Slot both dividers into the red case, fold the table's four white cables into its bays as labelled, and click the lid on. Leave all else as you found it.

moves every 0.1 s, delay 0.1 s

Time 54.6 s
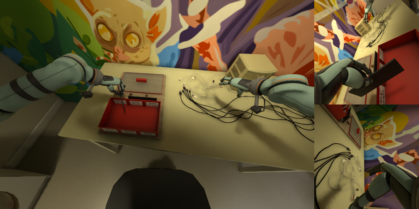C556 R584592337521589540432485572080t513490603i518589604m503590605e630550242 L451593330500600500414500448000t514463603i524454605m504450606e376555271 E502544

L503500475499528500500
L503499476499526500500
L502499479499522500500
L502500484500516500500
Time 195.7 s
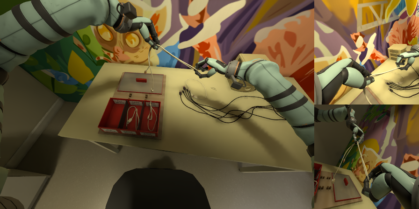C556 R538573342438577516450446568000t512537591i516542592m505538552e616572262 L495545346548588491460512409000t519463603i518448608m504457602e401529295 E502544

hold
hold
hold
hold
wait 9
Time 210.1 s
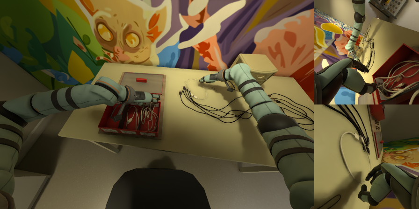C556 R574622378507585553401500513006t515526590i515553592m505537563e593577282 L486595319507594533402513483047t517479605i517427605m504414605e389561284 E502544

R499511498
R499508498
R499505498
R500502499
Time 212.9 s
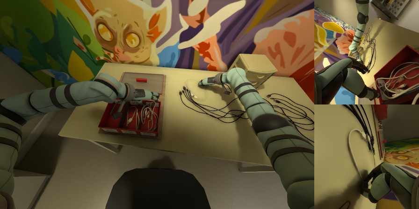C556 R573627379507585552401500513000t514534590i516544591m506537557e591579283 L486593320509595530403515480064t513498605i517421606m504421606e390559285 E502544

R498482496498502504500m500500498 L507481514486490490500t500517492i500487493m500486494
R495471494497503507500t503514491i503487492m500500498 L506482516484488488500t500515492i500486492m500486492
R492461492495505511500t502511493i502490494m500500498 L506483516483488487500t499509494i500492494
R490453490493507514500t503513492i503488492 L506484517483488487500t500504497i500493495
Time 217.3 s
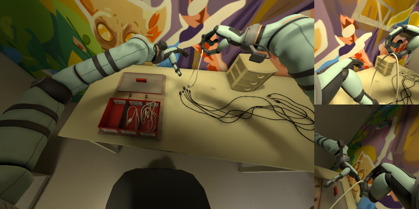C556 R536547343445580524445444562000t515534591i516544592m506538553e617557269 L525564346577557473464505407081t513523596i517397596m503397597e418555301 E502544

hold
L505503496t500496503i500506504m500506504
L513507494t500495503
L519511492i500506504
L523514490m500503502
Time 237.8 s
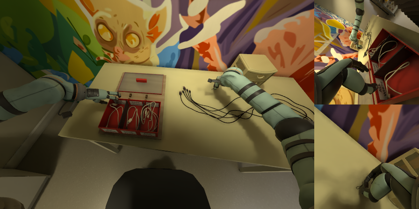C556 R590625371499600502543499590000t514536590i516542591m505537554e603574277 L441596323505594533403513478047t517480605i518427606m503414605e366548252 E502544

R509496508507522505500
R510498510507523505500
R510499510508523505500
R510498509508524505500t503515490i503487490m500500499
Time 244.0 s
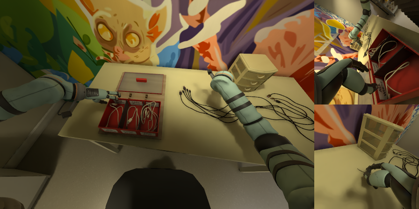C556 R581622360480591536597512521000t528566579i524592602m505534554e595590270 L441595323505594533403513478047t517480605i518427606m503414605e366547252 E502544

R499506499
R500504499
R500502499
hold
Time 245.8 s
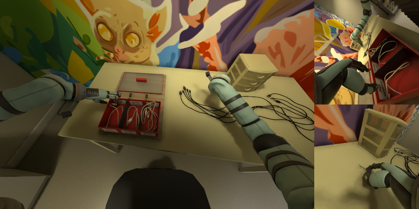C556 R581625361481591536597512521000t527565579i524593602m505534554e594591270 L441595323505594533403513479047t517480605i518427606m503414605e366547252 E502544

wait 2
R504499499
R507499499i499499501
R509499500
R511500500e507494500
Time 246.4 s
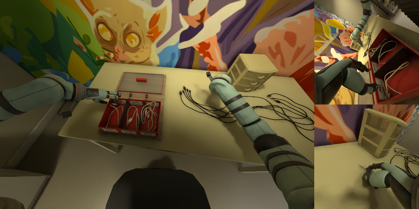C556 R582625361481591536597512522000t527565579i524593602m505534554e595591270 L441595323505594533403513478047t517480605i518427606m503414605e367548252 E502544

R511500500i499501500
R511500501i499499500
R511500504
R510500505
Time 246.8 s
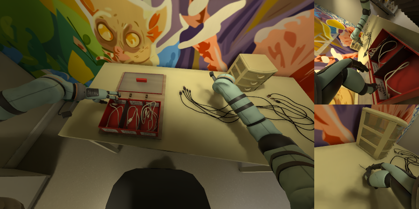C556 R587625362481591536597512522000t527565579i525591603m505534554e598588270 L441595323505594533403513478047t517480605i518427606m503414605e367548253 E502544

R509500505i499501499
R507500504i499502499
R504500502
hold
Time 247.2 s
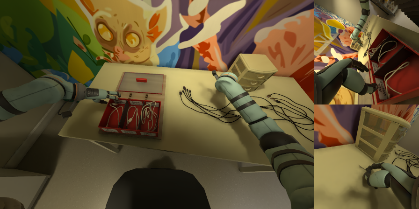C556 R590625364481591536597512522000t527565579i524592602m505534554e598587271 L441595323505594533403513478047t517480605i518427606m503414605e366548252 E502544

hold
R501499498499496501500i499501500
R501499496498492500500
R501499494498488500500i499501500
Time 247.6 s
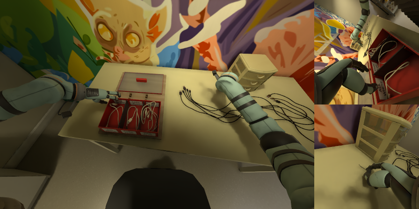C556 R591625364480591535596512524000t527565579i524592602m505534554e599587271 L441595323505594533403513478047t517480605i518427606m503414605e367548252 E502544

R502499493497484500500
R502499493496481499500i499499500
R502499493496481499500
R503499493497481499500i499497501
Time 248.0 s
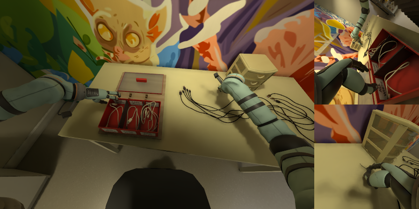C556 R591625361474593526589512545000t527565579i524595601m505534554e604585267 L441595323505594533403513479047t517480605i518427606m503414605e366547252 E502544

R503498494497481499500i500497501
R503498495496481498500
R504499495497481498500i500496502
R505499495497481498500
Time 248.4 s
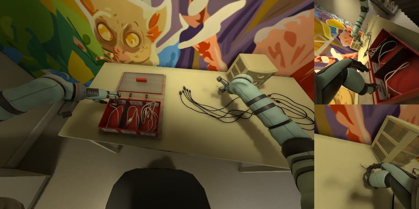C556 R592625358472595513572512568000t527565579i524594601m505534554e609582264 L441595323505594533403513478047t517480605i518427606m503414605e366548252 E502544

R504499496497482498500
R504499497497482497500i500496502
R504499497498481497500
R504499497498481497500
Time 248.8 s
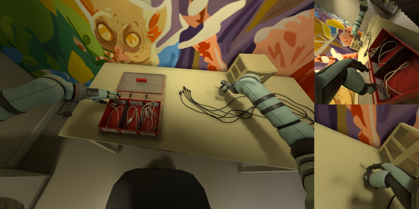C556 R594625357474597502551512585000t527565579i524594602m505534554e612578263 L441595323505594533403513479047t517480605i518427606m503414605e366548253 E502544

R504499498498481497500i500498501
R504499499498481497500
R504499499498481497500
R504499500498481496500i501497500
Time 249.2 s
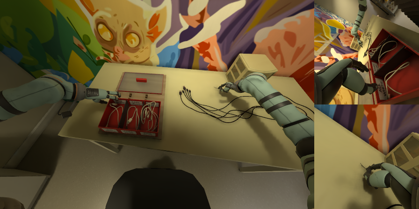C556 R596624356480598493525512596000t527565579i524593602m505534554e613576263 L441595323505594533403513479047t517480605i518427606m503414605e366548253 E502544

R504499500499481496500
R504499501499481496500i501498500
R504499501499481496500i500497500
R503499502500481496500
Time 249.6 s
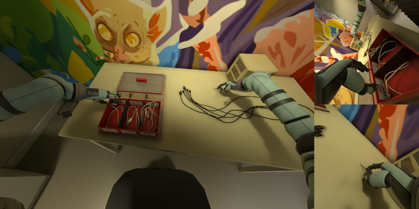C556 R599624356490599487494513599000t527565579i524592602m505534554e612574266 L441595323505594533403513478047t517480605i518427606m503414605e366548252 E502544

R503499502500481496500i500497501
R503499503500481496500
R502499503501481496500i500497501
R502499503501481496500
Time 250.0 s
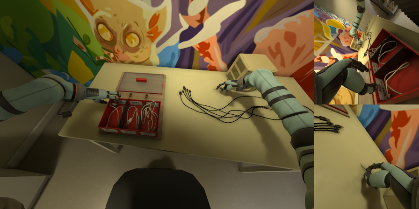C556 R600624358498599486470513594000t527565579i524590602m505534554e610574270 L441595323505594533403513478047t517480605i518427606m503414605e366548252 E502544

R502499504501482496500
R502500503501486497500
R501500501500491498500
Ri501500501
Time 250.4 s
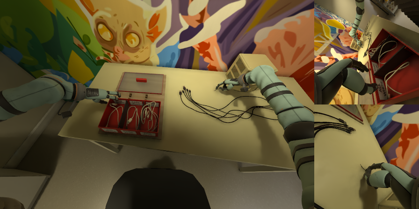C556 R602624360506599489447513584000t527565579i523588602m505534554e607573274 L441595323505594533403513478047t517480605i518427606m503414605e366547252 E502544

R499500499500499499500i501501501
hold
R500500499i502504499
hold
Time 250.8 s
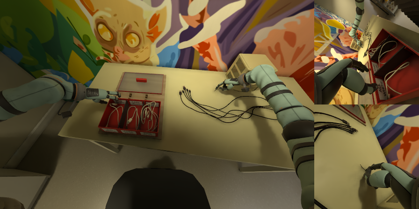C556 R602624360507599490444513582000t527565579i524589603m505534554e607573275 L441595323505594533403513478047t517480605i518427606m503414605e366548253 E502544

hold
Ri501504499
Ri501504498
R499497499i501504498
R499495499i500504498
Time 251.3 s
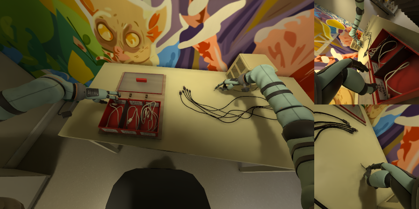C556 R602624360508599490444513582000t527565579i525593602m505534554e606573275 L441595323505594533403513478047t517480605i518427606m503414605e366547252 E502544

R500493499i500501500
R500491498i499498501
R498491497500506500500i499497501
R496493495500513500500i499497501
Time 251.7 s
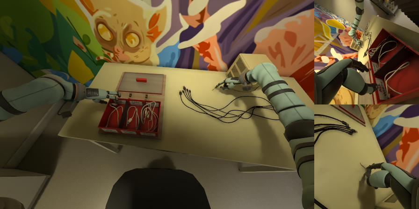C556 R601621360508599489445513583000t527565579i525594601m505534554e607572274 L441595323505594533403513478047t517480605i518427606m503414605e366547252 E502544

R493496493500521500500
R489498491500529500500
R487498492500532501500
R486498494500532501500
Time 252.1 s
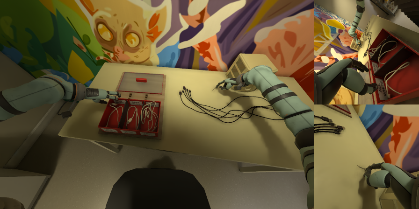C556 R598620357504599487478514597000t527565579i524592602m505534554e612572268 L441595323505594533403513479047t517480605i518427606m503414605e366547252 E502544

R485499496500533501500
R485498497500533500500
R485498499500533500500
R485498501500533501500
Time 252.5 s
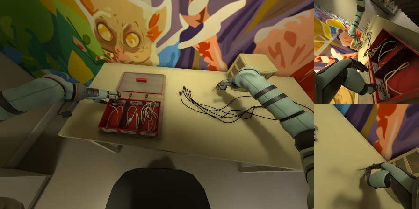C556 R591620356497599487527514595000t527565579i524592602m505534554e612573268 L441595323505594533403513478047t517480605i518427606m503414605e366547252 E502544

R486498503500533501500
R487498505500533500500
R487498507500532500500
R488498508500532500500
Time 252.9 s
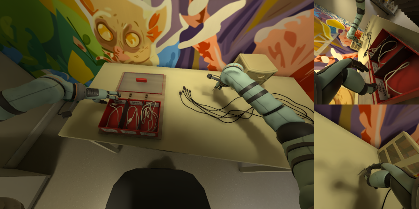C556 R585620358490599490570514570000t527565579i524592602m505534554e604575275 L441595323505594533403513478047t517480605i518427606m503414605e366547252 E502544

R489498509500533500500
R491498510500533500500
R492499511500533500500
R494499512500531499500
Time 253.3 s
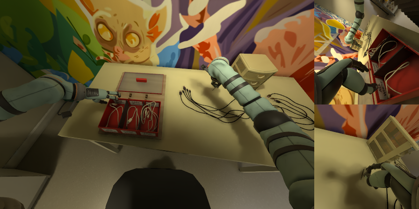C556 R581620363486599497595514529000t527565579i524592602m505534554e591576285 L441595323505594533403513478047t517480605i518427606m503414605e366547252 E502544

R496498509500524499500
R498498505500516500500
R499498501500509500500
R500499499500503500500
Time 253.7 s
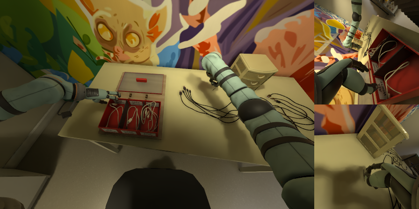C556 R579620367486599501599514497000t527565579i524592602m505534554e578572293 L441595323505594533403513478047t517480605i518427606m503414605e367547252 E502544

hold
hold
hold
R500501500
R500504502
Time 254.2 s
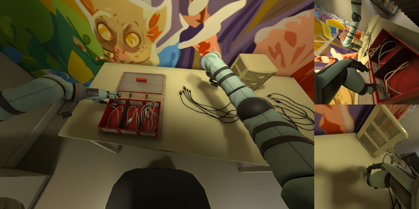C556 R579620367487599501599514496000t527565579i524592602m505534554e576571294 L441595323505594533403513478047t517480605i518427606m503414605e366547252 E502544

R500505502
R500505500
R500504499
R501503498
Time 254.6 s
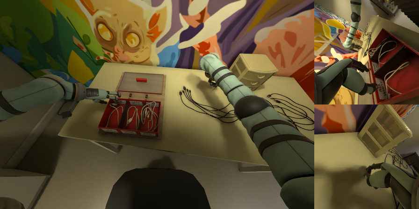C556 R579622368486599501599514496000t527565579i524592602m505534554e574570295 L441595323505594533403513478047t517480605i518427606m503414605e366547252 E502544

R501501498
hold
hold
R500500498
hold
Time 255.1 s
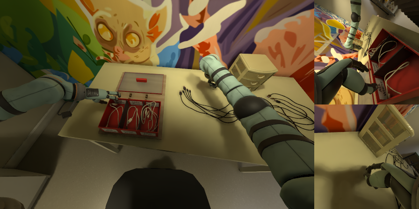C556 R579624369487599501599513496000t527565579i524592602m505534554e574570295 L441595323505594533403513478047t517480605i518427606m503414605e367547252 E502544

hold
hold
R501500498
R501501498
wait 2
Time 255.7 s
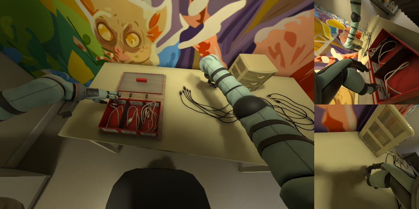C556 R579624369487599501599513496000t527565579i524592602m505534554e573570295 L441595323506594533403513479047t517480605i518427606m503414605e367547252 E502544

R502500498500497501500
R503500498500494501500
R505500499500490501500
R507500500500486501500
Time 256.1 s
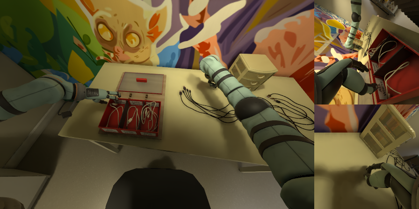C556 R579624369487599500599513502000t527565579i523592602m505534554e575571294 L441595323506594533403513479047t517480605i518427606m503414605e367548252 E502544

R508500501500485501500
R508500501500485501500
R509500501499484501500
R509500501499484501500e513497496
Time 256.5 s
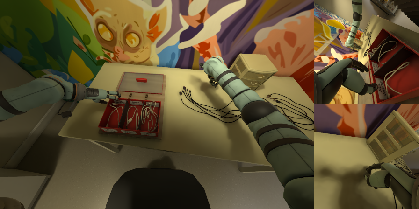C556 R583624370488599497595513527000t527565579i523592602m505534554e582572291 L441595323506594533403513479047t517480605i518427606m503414605e367548252 E502544

R509500502500484501500i502500499
R510500502500484501500
R510500502500485501500
R510500503500485501500i501499500
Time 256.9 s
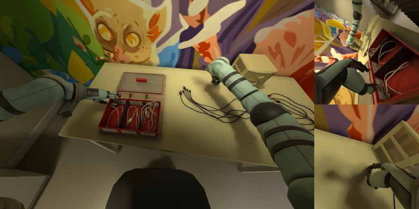C556 R586624371489599494588513546000t527565579i525592601m505534554e587572289 L441595323506594533403513478047t517480605i518427606m503414605e366548252 E502544

R511500503500484501500i500500501
R511500503500484501500
R511500503500485500500i500500501
R511500504500485500500i500502500
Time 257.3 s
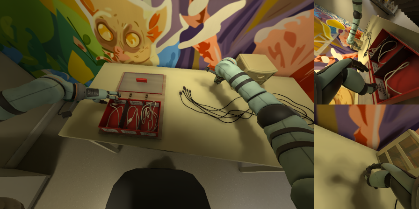C556 R591624373491599492573512567000t527565579i524591602m505534554e592571287 L441595323506594533403513479047t517480605i518427606m503414605e366548253 E502544

R512500504499484501500
R512500504499484501500
R512500504500485500500i500501499
R512500505500486500500
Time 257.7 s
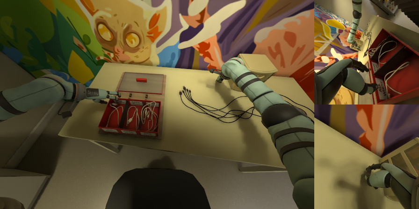C556 R595624375493599489558513581000t527565579i524592602m505534554e594570287 L441595323506594533403513479047t517480605i518427606m503414605e367548253 E502544

R510500504500488501500
R506500502500492501500i500502499
R504500500499496500500
hold
